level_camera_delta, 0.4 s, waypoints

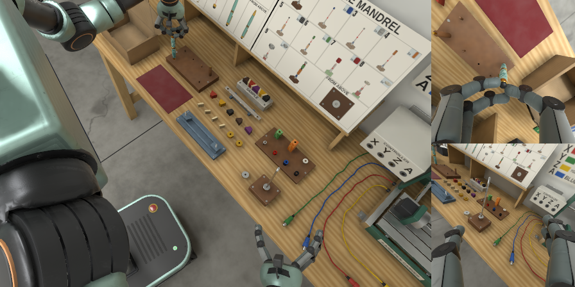R 209 734 115, 34 36 87, 90 -38 -19, 126, tips 0 -75 146, 12 74 147, -12 74 147. L -124 786 828, -3 100 3, -100 -3 5, 0, tips 0 11 131, 12 -12 132, -12 3 127. Base. Camera 927, 4 90 44, 100 -4 0

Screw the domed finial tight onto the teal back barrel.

R500500500500500500500 L500495499500500500500t500485490i500519488m500504498 B500500500
